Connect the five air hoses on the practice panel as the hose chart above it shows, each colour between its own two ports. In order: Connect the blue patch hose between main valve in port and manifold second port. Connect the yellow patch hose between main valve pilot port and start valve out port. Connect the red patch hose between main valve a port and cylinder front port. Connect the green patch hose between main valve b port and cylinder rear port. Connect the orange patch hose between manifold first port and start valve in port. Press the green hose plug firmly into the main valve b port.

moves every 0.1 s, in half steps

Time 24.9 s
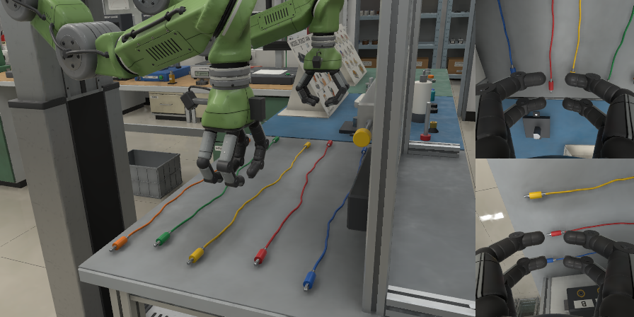C520 R497568409500600500551500586022t518481631i518518631m482518631r482482631e434519452 L553568532500600500408500538022t518519631i518482631m482482631r482518631e479522549

hold
hold
R498500500500506500500 L500500502
R501504496500512498500 L504502501498500498500
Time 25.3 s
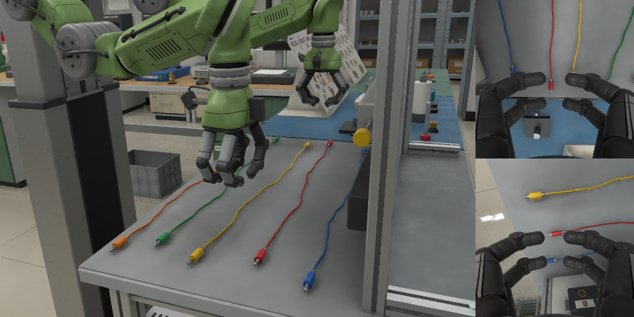C520 R497568409500600500553500585022t518481631i518518631m482518631r482482631e434519452 L553568532500600500408500538022t518519631i518482631m482482631r482518631e479522549

R504512491502520498500 L508506501499500496500
R506514487502528498500 L510508500499500496500
R506518487505534497500 L512508500497500493500
R507518485503538496500 L514508501497500493500
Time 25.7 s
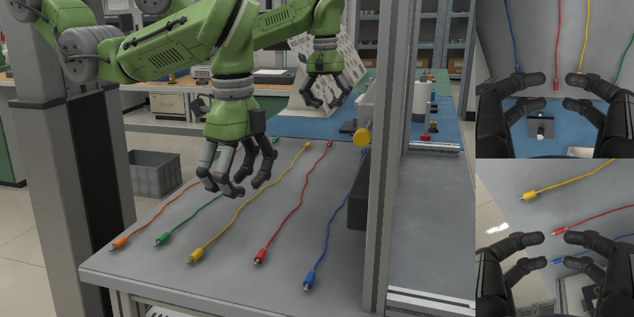C520 R498572407502600502569497572022t518481631i518518631m482518631r482482631e435521450 L556570532504600499408504538022t518519631i518482631m482482631r482518631e480523550

R507518485503540496500 L514512503497500491500
R507518483503540496500 L518514503496500491500
R507518485503538494500 L520516504496500489500
R507520483501538494500 L524516502496500489500
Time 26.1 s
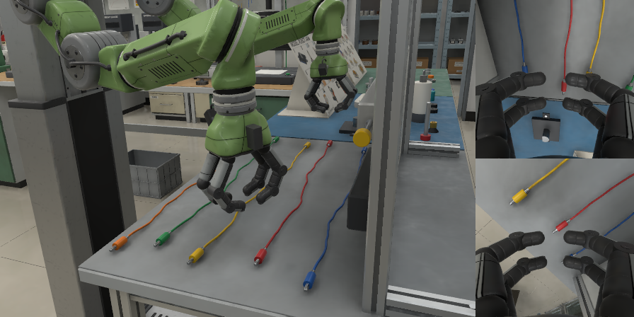C520 R500575404505600503584494553022t518481631i518518631m482518631r482482631e437523448 L559572532509600496408509538022t518519631i518482631m482482631r482518631e480525550

R509518483501538494500 L524520502496500489500
R509518483501538494500 L528520503494500487500
R511516484501538494500 L528520501494500487500
R513516482501538496500 L526520501494500487500
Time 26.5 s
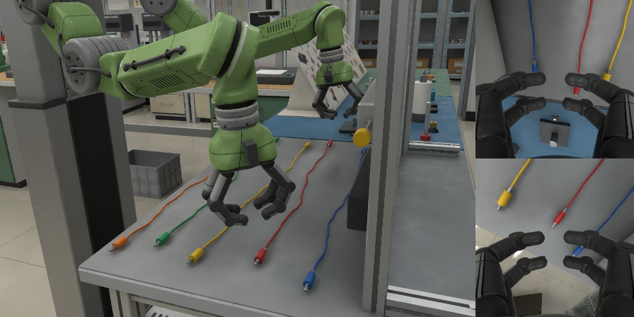C520 R503580399509600502596490525022t518481631i518518631m482518631r482482631e437525447 L566577532517598493409519538022t518519631i518482631m482482631r482518631e480527551

R516516481501538496500 L526520503494500487500
R520514481499538494500 L524518502494500487500
R522512482499540494500 L522516502496500489500
R526510482499538494500 L518514501496500489500
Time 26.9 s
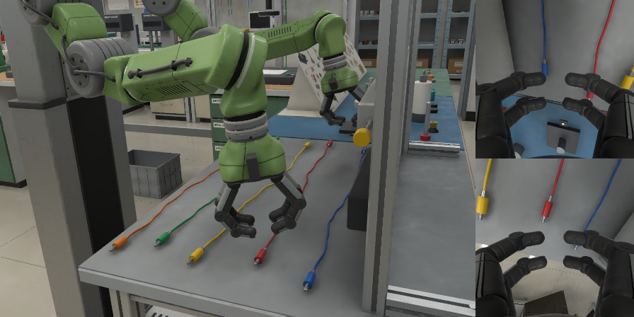C520 R508583395513599500599487498022t518481631i518518631m482518631r482482631e440526445 L572581532525596490411527537022t518519631i518482631m482482631r482518631e480528551

R534506482499538494500 L518512503496500491500
R540504483499538494500 L516510503497500491500
R542500481499536496500 L512510502497500493500
R540498483499532496500 L508508501497500493500
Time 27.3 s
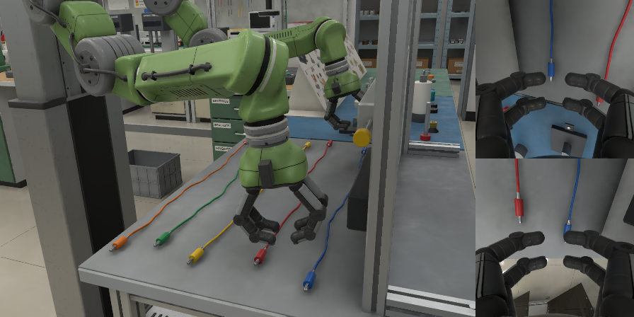C520 R516584391515599496595485472022t518481631i518518631m482518631r482482631e445525442 L575584532530595487412532536022t518519631i518482631m482482631r482518631e480529552

R531496487499526496500 L508504501
R519498493499518496500 L506504501499500496500
R511498498
R502498500
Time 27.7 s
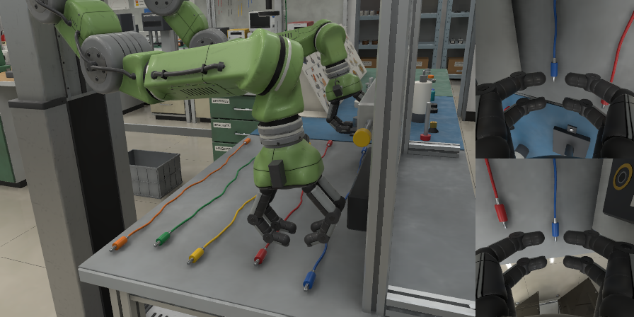C520 R520584389516598494591483463022t518481631i518518631m482518631r482482631e448524440 L576585532532594487413534536022t518519631i518482631m482482631r482518631e480529552

hold
hold
R497508506500496502500 L499504496503500505500
R496520513499490504500 L498512489506500511500
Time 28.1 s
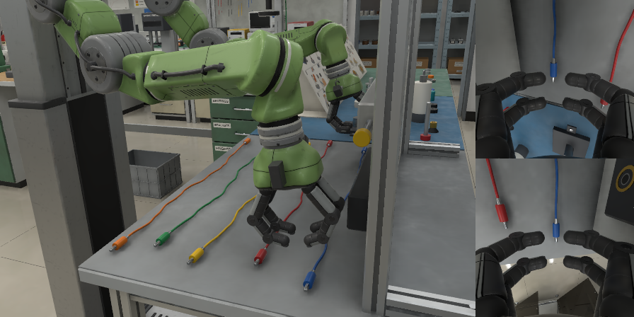C520 R520584390516598494591483463022t518481631i518518631m482518631r482482631e448524440 L576585532531594487413533536022t518519631i518482631m482482631r482518631e480529552

R494536523501484506500 L497524481508500522500
R497546528503478507500 L498532477511500528500
R507552519501482504500 L503540472513500531500
R517554509501488504500 L509546471511500526500
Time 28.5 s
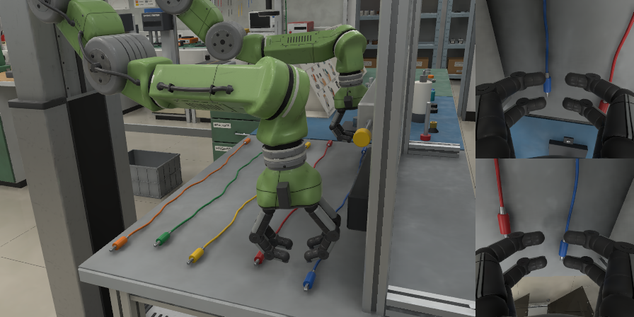C520 R520595394512599496596487476022t518481631i518518631m482518631r482482631e449524441 L576593527511599496408512538022t518519631i518482631m482482631r482518631e492525547

R518544499500494502500 L512546478507500518500
R517532495 L514542488
R511524496 L511536496
R509518497 L509526497
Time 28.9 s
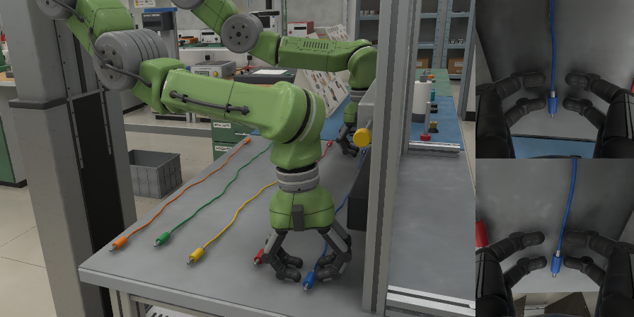C520 R524601394511599497597488478022t518481630i518518631m482518631r482482631e454522438 L579601525505600498408506538022t518519631i518482631m482482631r482518631e502520544

R502510498 L502514498
hold
Rr500499501
Rt500499502r500498502 Lr500502501
Rt500502502i500497500m500497500r500501502 Lt500498501i500503500m500503500r500498501
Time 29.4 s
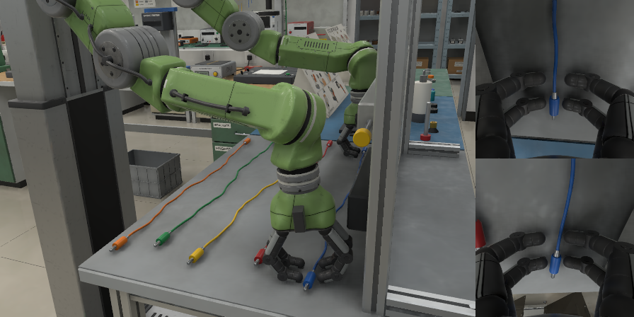C520 R524602393512599497597488478021t518482629i518518631m482518631r482482629e455522438 L579602524506600498408506538021t518519630i518482631m482482631r482518630e503519543

R500508500t500504502i500495500m500495500r500504501 Lt500495501i500505500m500505500r500496501
R500512500 L498508502i500505500m500505500
Rt500503501i500495500m500495500r500504501 Li500505500m500505500r500496501
R498512502i500495500m500495500r500503501 L500510500t500498501i500505500m500505500r500496501
